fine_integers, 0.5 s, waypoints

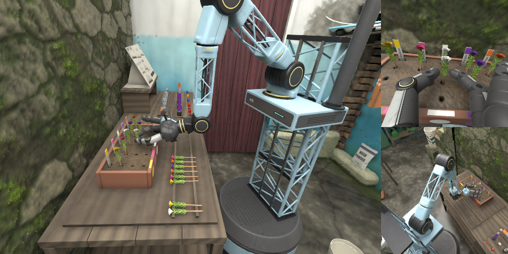R 762 -22 123, 92 -27 -29, -27 -96 5, 20, tips 0 -23 176, 30 119 162, 0 20 178, -30 120 161. Camera 812 753 553, -31 -84 -44, -94 33 4
76195,-2157,12321,23598,-2749,17313,1970,0,-2278,17583,3034,11920,16185,0,2022,17820,-3034,12020,16096

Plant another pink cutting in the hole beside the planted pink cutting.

71980,-849,14486,25842,-3260,15667,1985,0,-2361,17575,3034,12514,15710,0,2061,17817,-3034,12312,15802
